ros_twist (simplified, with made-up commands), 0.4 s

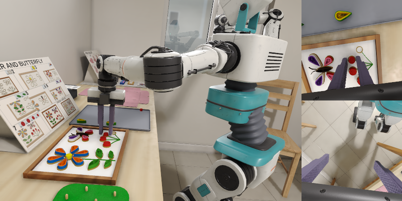R 312 -203 273, 0 0 -100, 0 100 0, 128. L 289 519 32, 0 0 -100, -66 -75 0, 25. Base. Camera -318 856 370, 71 -65 -28, -65 -75 9

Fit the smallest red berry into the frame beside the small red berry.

right_twist: {linear: {x: 0.000, y: 0.000, z: 0.000}, angular: {x: 0.00, y: 0.00, z: 0.00}}
right_gripper: {position: 0.128}
left_twist: {linear: {x: 0.060, y: -0.106, z: 0.065}, angular: {x: -0.01, y: 0.01, z: -0.02}}
left_gripper: {position: 0.022}
cmd_vel: {linear: {x: 0.000, y: 0.000}, angular: {z: 0.000}}
